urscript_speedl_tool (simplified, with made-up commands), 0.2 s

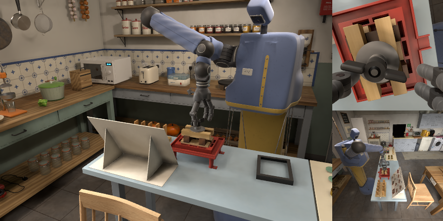R 171 471 1193, 0 100 0, 68 0 74, 83, tips 0 -53 176, 15 53 178, -15 53 178. Base. Camera 1520, -1 33 94, 100 3 0

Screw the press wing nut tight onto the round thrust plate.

speedl(in_tool([0.102, 0.010, 0.001, 0.00, 0.00, 0.00]), a=5)
rq_move(111)
set_thumb([0.000, -0.005, 0.000])
set_index([0.000, 0.000, 0.000])
set_middle([0.000, 0.000, 0.000])
set_base([0.000, 0.000, 0.00])
